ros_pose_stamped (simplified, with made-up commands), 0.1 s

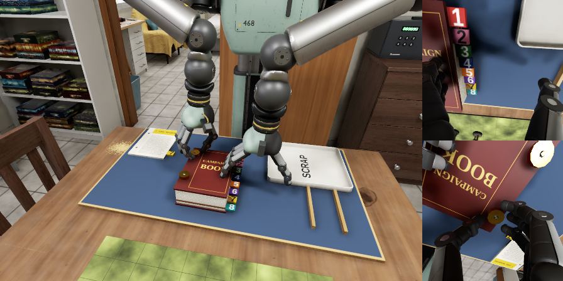R 427 -173 89, 4 -6 -100, 54 -84 8, 36, tips 0 -23 144, 23 21 145, 0 31 147, -23 20 145. L 495 1 72, 0 -6 -100, 6 100 -6, 126, tips 0 84 140, 23 -83 141, 0 -83 141, -23 -83 141. Base. Camera 1013 -24 506, -83 -15 -54, -17 99 -1
right_pose: {position: {x: 0.4270, y: -0.1729, z: 0.0892}, orientation: {x: 0.958, y: 0.284, z: 0.010, w: 0.037}}
right_gripper: {position: 0.0360}
right_thumb: {thumb_x: 0.0000, thumb_y: -0.0228, thumb_z: 0.1443}
right_index: {index_x: 0.0230, index_y: 0.0209, index_z: 0.1452}
right_middle: {middle_x: 0.0000, middle_y: 0.0309, middle_z: 0.1469}
right_ring: {ring_x: -0.0230, ring_y: 0.0203, ring_z: 0.1454}
left_pose: {position: {x: 0.4950, y: 0.0008, z: 0.0721}, orientation: {x: -0.032, y: -0.999, z: 0.032, w: 0.000}}
left_gripper: {position: 0.1261}
left_thumb: {thumb_x: 0.0000, thumb_y: 0.0844, thumb_z: 0.1396}
left_index: {index_x: 0.0230, index_y: -0.0830, index_z: 0.1413}
left_middle: {middle_x: 0.0000, middle_y: -0.0827, middle_z: 0.1411}
left_ring: {ring_x: -0.0230, ring_y: -0.0829, ring_z: 0.1413}
base: {forward: 0.0000, left: 0.0000, turn_left: 0.000}

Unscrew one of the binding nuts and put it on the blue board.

right_pose: {position: {x: 0.4279, y: -0.1729, z: 0.0888}, orientation: {x: 0.958, y: 0.284, z: 0.010, w: 0.037}}
right_gripper: {position: 0.0431}
right_thumb: {thumb_x: 0.0000, thumb_y: -0.0292, thumb_z: 0.1442}
right_index: {index_x: 0.0230, index_y: 0.0274, index_z: 0.1458}
right_middle: {middle_x: 0.0000, middle_y: 0.0313, middle_z: 0.1465}
right_ring: {ring_x: -0.0230, ring_y: 0.0271, ring_z: 0.1460}
left_pose: {position: {x: 0.4943, y: 0.0076, z: 0.0610}, orientation: {x: -0.028, y: -1.000, z: -0.003, w: 0.002}}
left_thumb: {thumb_x: 0.0000, thumb_y: 0.0841, thumb_z: 0.1396}
left_index: {index_x: 0.0230, index_y: -0.0717, index_z: 0.1468}
left_middle: {middle_x: 0.0000, middle_y: -0.0721, middle_z: 0.1456}
left_ring: {ring_x: -0.0230, ring_y: -0.0729, ring_z: 0.1456}
